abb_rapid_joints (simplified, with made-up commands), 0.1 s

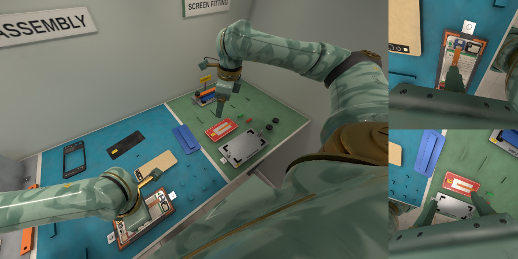R joints 87 73 -71 123 133 -122 -126, 402 -334 999, 1 0 -100, 61 -80 1, 80. L joints 84 21 -103 130 99 -103 54, 286 51 851, 1 -1 -100, -100 -1 -1, 0. Torso joints 299. Base. Camera 144 -42 1328, 52 -35 -78, -55 -83 0
T_ROB_R: MoveAbsJ [87.0,72.5,-70.6,122.8,132.9,-122.1,-125.5], v10, fine, tool0;
T_ROB_R: g_MoveTo 79.5;
T_ROB_L: MoveAbsJ [83.7,21.5,-102.9,130.3,98.8,-102.8,54.1], v10, fine, tool0;
T_ROB_L: g_MoveTo 0.0;
Set_torso [298.8];
Set_base [0.0,0.0,0.0];

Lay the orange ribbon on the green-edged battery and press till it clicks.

T_ROB_R: MoveAbsJ [87.1,72.5,-70.6,122.7,133.1,-122.3,-125.5], v20, fine, tool0;
T_ROB_L: MoveAbsJ [83.7,21.7,-103.0,130.2,98.7,-102.6,53.5], v30, fine, tool0;
Set_torso [298.0];
Set_base [-0.1,-0.1,0.0];
